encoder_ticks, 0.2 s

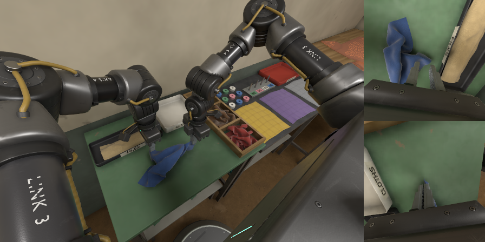R joints 108 13 -125 117 -55 2 104, 438 -126 57, 0 0 -100, -100 7 0, 2. L joints 104 3 -115 93 -65 13 88, 507 39 80, -1 0 -100, 100 -3 -1, 25. Torso joints 753. Base. Camera 162 175 615, 52 -43 -74, -60 -80 5
3274,2192,624,3384,1421,2072,3228,2,3226,2078,738,3110,1310,2191,3053,25,753,0,0,2048

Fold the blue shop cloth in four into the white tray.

3273,2192,625,3384,1421,2072,3229,3,3221,2068,735,3088,1312,2192,3044,25,753,0,0,2048
